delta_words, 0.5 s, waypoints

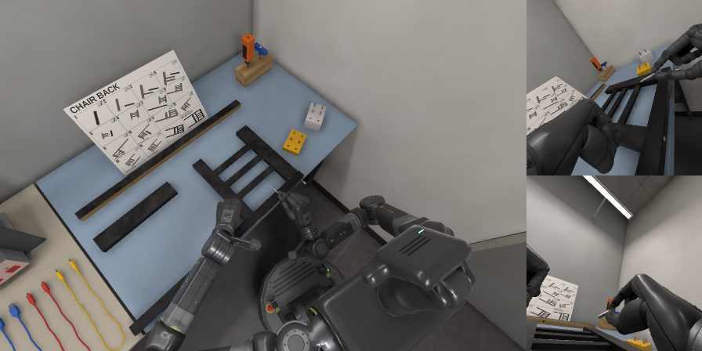R 121 834 317, -63 22 74, 9 -93 36, 0, tips 15 37 124, 16 53 126, 7 45 63, -10 42 56, -22 42 51. L -33 867 268, 12 94 32, -6 33 -94, 0, tips 21 -44 80, 18 -47 124, 6 -43 75, -10 -40 66, -23 -39 60. Base. Camera 930, 6 90 43, 100 -7 0

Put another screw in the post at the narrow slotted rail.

R left 28 down 69 near 129 tipaway 23 ccw 6 tipright 8t502510497i501491497m500499500r500500500l501500501 L right 0t500499500i500499500m500500500r500500500l500500500 B500500500
